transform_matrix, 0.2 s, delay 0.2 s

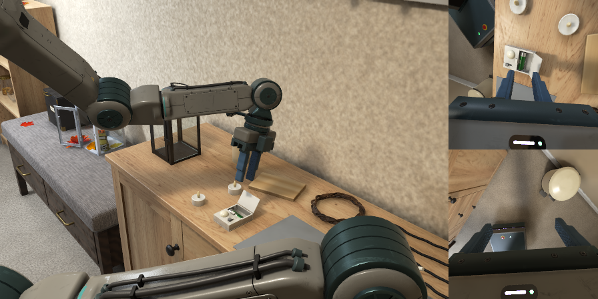R 725 -239 1020, 0 0 -100, 0 -100 0, 110. L 592 460 910, -20 -23 -95, 60 73 -31, 31. Camera 642 -521 1472, -9 89 -45, 99 10 -1
right matrix: 1.000 0.000 -0.002 0.725 0.000 -1.000 -0.002 -0.239 -0.002 0.002 -1.000 1.020; gripper: 0.110
left matrix: -0.771 0.605 -0.200 0.592 0.637 0.734 -0.235 0.460 0.005 -0.309 -0.951 0.910; gripper: 0.031

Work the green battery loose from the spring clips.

right matrix: 1.000 0.000 -0.001 0.724 0.000 -1.000 -0.002 -0.239 -0.001 0.002 -1.000 1.021
left matrix: -0.708 0.665 -0.237 0.598 0.706 0.666 -0.241 0.440 -0.002 -0.338 -0.941 0.897; gripper: 0.030
